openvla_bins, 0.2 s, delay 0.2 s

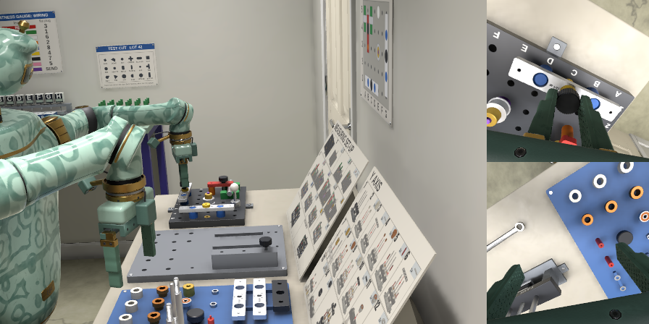R -185 172 1031, 5 96 27, 30 -28 91, 110. L -177 58 1825, 6 96 27, -22 -25 94, 26. Base. Camera 599, -6 -96 -27

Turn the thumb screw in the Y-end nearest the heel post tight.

128 128 128 128 128 128 255 128 128 128 133 209 151 1 128 128 128
